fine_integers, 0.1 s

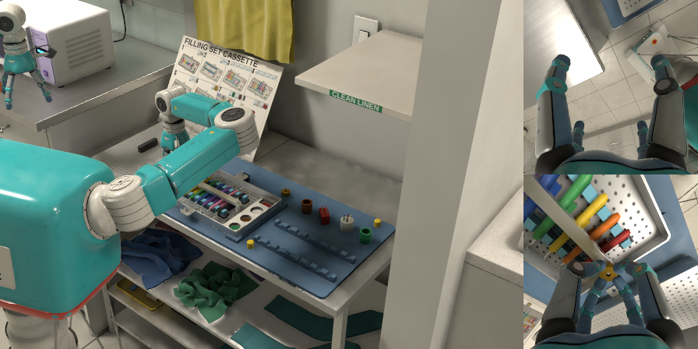R 496 -157 809, 0 0 -100, 22 98 0, 18, tips 0 -18 123, 14 0 122, 0 13 122, -18 0 123. L 410 249 1010, 0 0 -100, 0 -100 0, 126, tips 0 73 123, 73 0 123, 0 -73 123, -73 0 123. Base. Camera -861 -922 1789, 78 29 -55, 35 -94 0
49611,-15719,80901,3411,31201,-20,1776,0,-1827,12342,1364,0,12204,0,1288,12187,-1752,0,12321,41038,24932,100979,31415,15,2,12610,0,7272,12312,7280,0,12308,0,-7277,12309,-7279,0,12309,0,0,0

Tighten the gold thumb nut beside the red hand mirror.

49591,-15961,80903,3551,31205,-71,1354,0,-2007,12339,1476,0,12209,0,1225,12208,-1854,0,12323,41026,24897,100997,31418,16,10,12610,0,7273,12312,7280,0,12308,0,-7277,12309,-7280,0,12308,2,-5,0
